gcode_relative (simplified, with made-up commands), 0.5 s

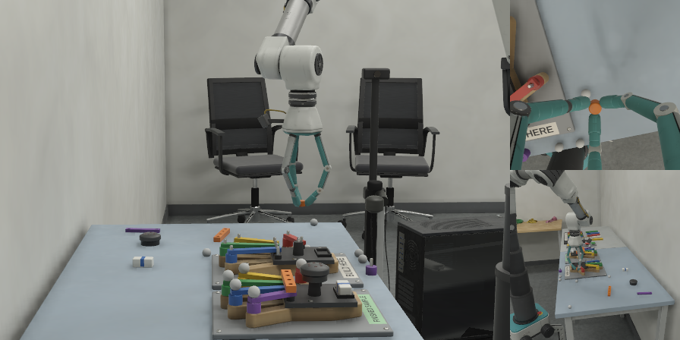R 214 -439 111, 0 0 -100, -98 -21 0, 13, tips 0 -13 199, 11 7 200, -11 6 200. Base. Camera 1352 867 458, -60 -78 -16, -79 61 0

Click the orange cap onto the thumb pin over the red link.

G91 G1 X68.1 Y81.6 Z-3.5 A0.0 B0.0 C0.0 S0.0
